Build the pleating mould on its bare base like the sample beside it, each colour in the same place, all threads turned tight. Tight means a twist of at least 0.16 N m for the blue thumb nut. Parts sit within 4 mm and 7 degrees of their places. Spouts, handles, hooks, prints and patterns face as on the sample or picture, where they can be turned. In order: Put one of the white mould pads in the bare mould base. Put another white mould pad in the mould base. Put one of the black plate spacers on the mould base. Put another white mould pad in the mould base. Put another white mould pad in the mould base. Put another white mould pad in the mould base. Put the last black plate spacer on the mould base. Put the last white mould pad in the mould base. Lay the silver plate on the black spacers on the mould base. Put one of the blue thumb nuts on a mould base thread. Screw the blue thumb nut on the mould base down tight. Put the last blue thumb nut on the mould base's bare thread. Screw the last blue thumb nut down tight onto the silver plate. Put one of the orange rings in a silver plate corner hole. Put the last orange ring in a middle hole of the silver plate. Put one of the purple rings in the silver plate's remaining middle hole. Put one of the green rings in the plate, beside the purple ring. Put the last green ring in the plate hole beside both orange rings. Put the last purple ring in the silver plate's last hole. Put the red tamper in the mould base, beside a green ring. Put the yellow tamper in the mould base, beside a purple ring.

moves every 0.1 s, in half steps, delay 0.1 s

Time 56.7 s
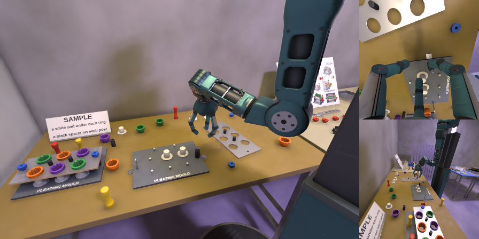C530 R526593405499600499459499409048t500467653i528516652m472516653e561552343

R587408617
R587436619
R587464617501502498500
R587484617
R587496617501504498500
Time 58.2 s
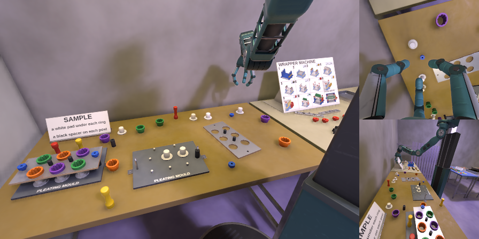C530 R589575488500600499453499412048t500467653i528516652m472516653e569526409

R510504520
R501502508
R499502502502500501500
hold
hold
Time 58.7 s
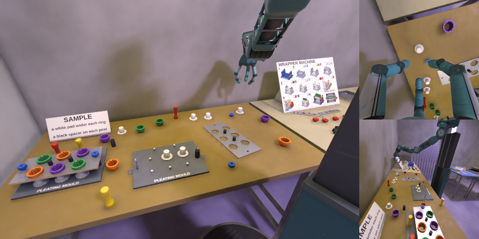C530 R593576494500600500453500412048t500467653i528516652m472516653e571520414

hold
R497510500e499508502
R498522499e499520502
R500536500e500534500
R500548500e500542500
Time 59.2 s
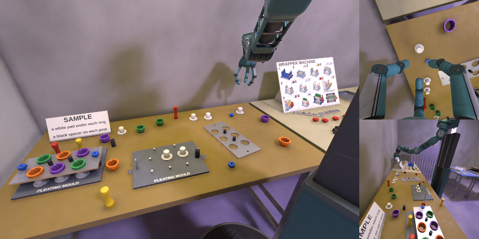C530 R593578494500600500453500412048t500467653i528516652m472516653e571521414

R500558500e500544500
R500554500e500542500
R499546502e499540502
R500542500e499542502
R500544500e500544500
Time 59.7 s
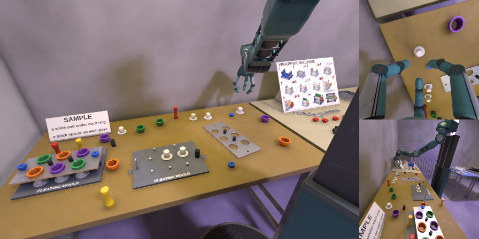C530 R593591494500600500453500412048t500467653i528516652m472516653e571532414

R500546500e500544500
R500546500e500544500
R500544500e500544500
R500544500e500544500
R500544500e500544500
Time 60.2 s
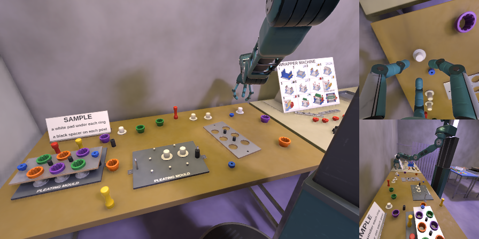C530 R593603494500600500453500412048t500467653i528516652m472516653e571546414

R500544500e500544500
R500544500e500544500
R500540500e500544500
R500528500e500538500
R500514500
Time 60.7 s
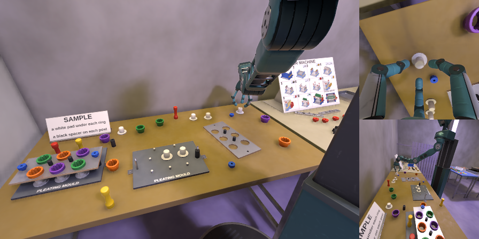C530 R593613494500600500453500412048t500467653i528516652m472516653e571557414

hold
hold
hold
hold
R498510499t500506500i496497500m505497500
R498518499
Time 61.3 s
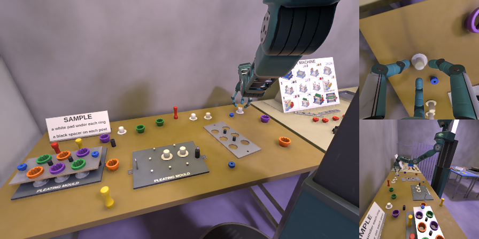C530 R593613494500600500453500412048t500467653i528516652m472516653e571557414

R498534499t500506500
R497542500t500506500i496497500m505497500
R498538499t500506500i496497500m505497500
R500526500t500506500i496497500m505497500
R500514500t500506500i496497500m505497500
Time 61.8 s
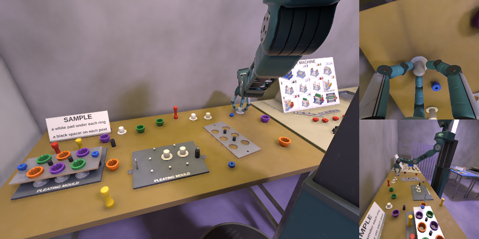C530 R593620494500600500453500412032t500477653i522513653m479512653e571557414

Rt500506500i496497500m505497500
Rt500506500i496497500m505497500
Rt500504498i495497498m505497497
Rt500510494i487493493m513492492
Rt500516491i479488488m521488487
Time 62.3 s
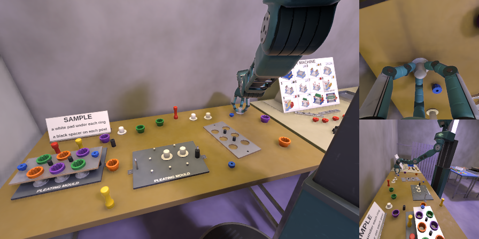C530 R593622494500600500453500412023t500482653i519511653m483510653e571557414

Rt500518491i478488487m522487487
Rt500517491
hold
hold
R500496500t500516492
R500484500e499482502
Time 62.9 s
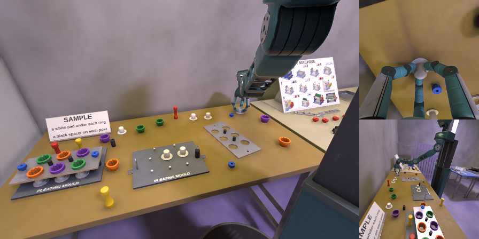C530 R593622494500600500453500412021t500483652i518510652m484509652e571557414

R500468500e499462502
R500452500e499450502
R500448500e500452500
R500450500e500454500
R500462500e499454502
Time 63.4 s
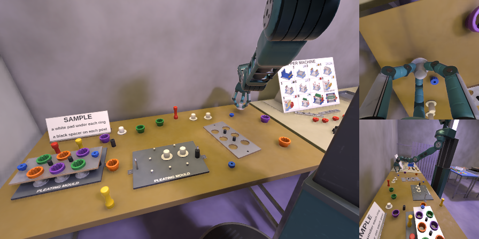C530 R593611494500600500453500412021t500483652i518510652m484509652e571547414

R500478500e499466502
hold
hold
hold
hold
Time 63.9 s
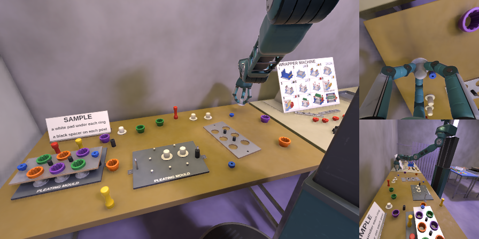C530 R593607494500600500453500412021t500483652i518510652m484509652e571542414

hold
R495502496
R489502492
R471500475500498500500
R452498458500496500500
R426498439498494499500
